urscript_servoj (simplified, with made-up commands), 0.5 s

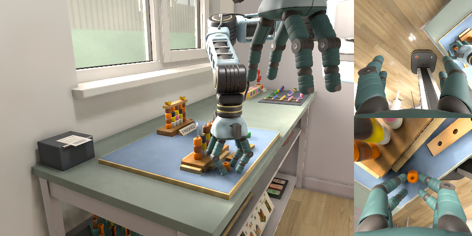R joints 91 25 -113 101 -94 67 78, 422 -60 37, 0 0 -100, -100 1 0, 20, tips 19 -18 131, 19 18 131, -19 18 131, -19 -20 131. L joints 114 48 -97 105 -72 97 -33, 446 186 289, 0 0 -100, 0 -100 0, 112, tips 19 66 131, 19 -66 131, -19 -66 131, -19 66 131. Torso joints 638. Base. Camera 684 526 337, -21 -94 -26, -97 23 -4
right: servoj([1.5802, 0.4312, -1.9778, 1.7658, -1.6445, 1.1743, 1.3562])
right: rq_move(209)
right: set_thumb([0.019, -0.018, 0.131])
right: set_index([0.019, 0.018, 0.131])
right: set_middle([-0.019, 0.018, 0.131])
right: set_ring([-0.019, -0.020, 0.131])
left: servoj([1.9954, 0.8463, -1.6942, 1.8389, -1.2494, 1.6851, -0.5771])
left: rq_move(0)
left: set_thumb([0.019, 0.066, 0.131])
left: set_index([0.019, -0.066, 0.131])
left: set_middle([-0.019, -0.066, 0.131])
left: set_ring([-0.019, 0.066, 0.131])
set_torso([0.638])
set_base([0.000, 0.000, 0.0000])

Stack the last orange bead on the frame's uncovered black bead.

right: servoj([1.5887, 0.4340, -1.9759, 1.7711, -1.6375, 1.1783, 1.3598])
right: rq_move(249)
right: set_thumb([0.019, -0.012, 0.130])
right: set_index([0.019, 0.007, 0.128])
right: set_middle([-0.019, 0.008, 0.128])
right: set_ring([-0.019, -0.012, 0.129])
set_base([0.000, 0.000, 0.0001])
